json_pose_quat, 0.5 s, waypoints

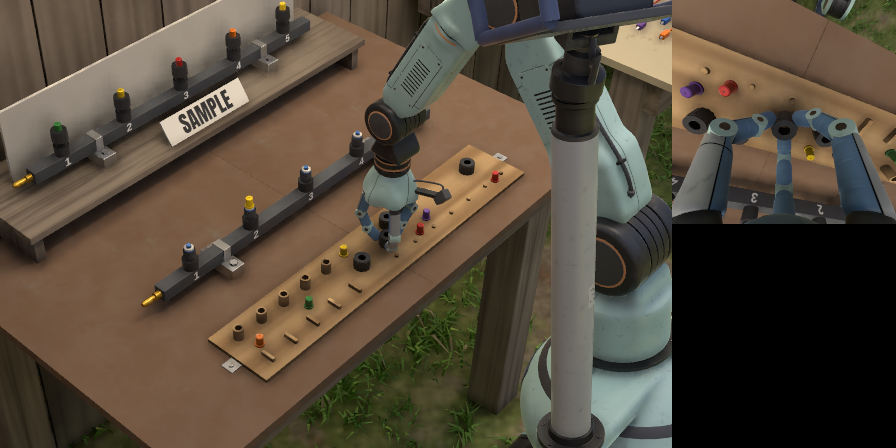R 381 -5 839, 0 0 -100, 16 99 0, 23, tips 0 -19 146, 18 10 146, -16 10 146. Base. Camera -495 1148 2109, 49 -57 -65, -75 -66 2
{"arm": {"position": [0.381, -0.005, 0.839], "rotation": [0.002, 0.082, 0.997, 0.001], "gripper": 0.023, "thumb": [0.000, -0.019, 0.146], "index": [0.018, 0.010, 0.146], "middle": [-0.016, 0.010, 0.146]}, "base": [0.000, 0.000, 0.000]}

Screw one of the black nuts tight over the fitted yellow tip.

{"arm": {"position": [0.486, 0.078, 0.913], "rotation": [-0.001, -0.221, 0.975, 0.002], "gripper": 0.008, "thumb": [0.000, 0.001, 0.136], "index": [-0.008, -0.005, 0.129], "middle": [0.009, -0.005, 0.129]}}
